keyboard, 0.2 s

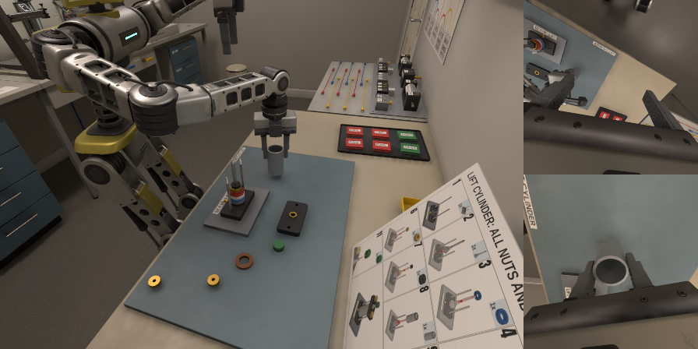R 20 431 673, 0 100 0, 100 0 1, 47. L -94 167 826, 0 100 0, 7 0 100, 110. Base. Camera 526, -3 60 80, 100 5 0

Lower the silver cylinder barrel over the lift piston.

R> a4 r23 s5 e1 x10
